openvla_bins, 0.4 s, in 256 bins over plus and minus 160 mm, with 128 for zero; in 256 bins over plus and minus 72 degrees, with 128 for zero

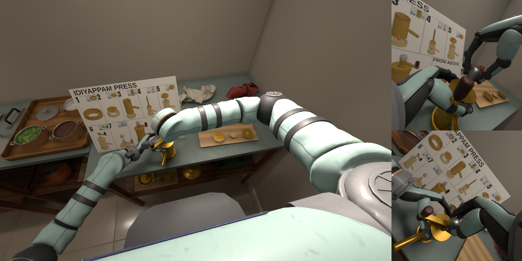R -123 19 587, -1 57 82, -40 -75 52, 15, tips 14 24 104, 20 51 105, 5 52 104. L -131 49 630, 93 12 34, 10 82 -56, 57, tips 13 -4 104, 20 -74 105, 5 -71 105. Base. Head -13 54. Camera 663, 1 -56 -83

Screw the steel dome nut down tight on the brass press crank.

127 128 128 128 153 164 1 128 128 128 128 128 128 128 128 128 128 128 128 128 128 128 132 128 128 128 128 128 128 128 128 128 128 128 128 128 128
